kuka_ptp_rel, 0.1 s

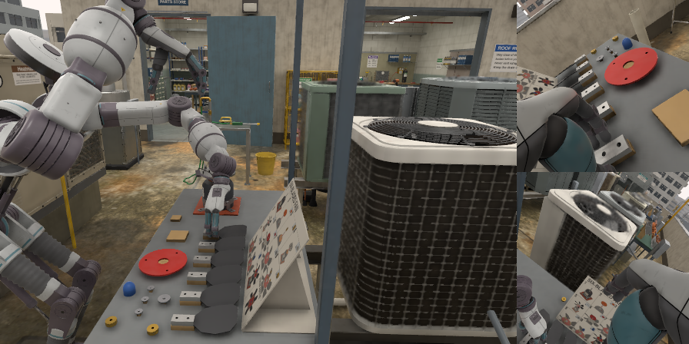R joints 130 53 -46 112 81 -115 50, 619 -273 564, 0 0 -100, 100 0 0, 119, tips 21 -14 152, 30 130 154, 6 130 155. L joints 125 17 -113 85 125 -39 -49, 713 -159 38, 0 0 -100, 12 99 0, 33, tips 21 -32 153, 34 -85 154, 9 -85 154. Torso joints 377. Base. Camera 752 -1294 637, 10 94 -31, 99 -10 2

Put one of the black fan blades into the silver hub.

R: PTP_REL {A1 0.00, A2 -0.05, A3 -0.04, A4 -0.01, A5 -0.03, A6 0.00, A7 0.02}
L: PTP_REL {A1 -0.11, A2 0.05, A3 0.12, A4 -0.02, A5 -0.11, A6 -0.07, A7 0.01}
L: GRIP(32.2)
